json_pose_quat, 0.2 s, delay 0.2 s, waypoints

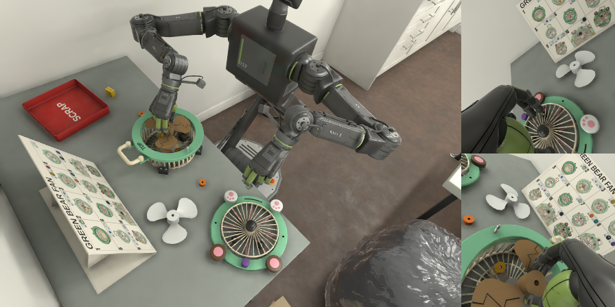R 471 -64 132, -1 -1 -100, 92 38 -2, 32, tips 15 23 124, 24 69 126, 6 70 125, -10 41 57, -22 41 51. L 440 315 198, 0 0 -100, -100 0 0, 54, tips 15 -12 124, 24 -81 125, 6 -81 125, -10 -40 66, -21 -39 60. Base. Camera 921 536 962, -50 -35 -79, -68 72 12
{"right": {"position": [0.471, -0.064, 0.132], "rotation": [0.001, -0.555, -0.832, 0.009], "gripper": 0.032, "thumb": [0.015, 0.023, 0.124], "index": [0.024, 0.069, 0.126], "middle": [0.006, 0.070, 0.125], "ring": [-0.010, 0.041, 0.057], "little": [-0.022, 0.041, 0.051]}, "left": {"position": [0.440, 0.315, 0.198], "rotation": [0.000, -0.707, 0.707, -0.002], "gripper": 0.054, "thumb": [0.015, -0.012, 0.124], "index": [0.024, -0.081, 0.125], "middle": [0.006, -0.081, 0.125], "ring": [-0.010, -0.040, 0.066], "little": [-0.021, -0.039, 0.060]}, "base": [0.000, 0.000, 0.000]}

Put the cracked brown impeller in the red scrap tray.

{"right": {"position": [0.478, -0.071, 0.167], "rotation": [0.002, -0.550, -0.835, 0.009], "gripper": 0.017, "thumb": [0.016, 0.045, 0.118], "index": [0.023, 0.057, 0.123], "middle": [0.006, 0.060, 0.122], "little": [-0.022, 0.042, 0.051]}, "left": {"rotation": [0.002, -0.707, 0.707, -0.003], "index": [0.024, -0.082, 0.125]}}
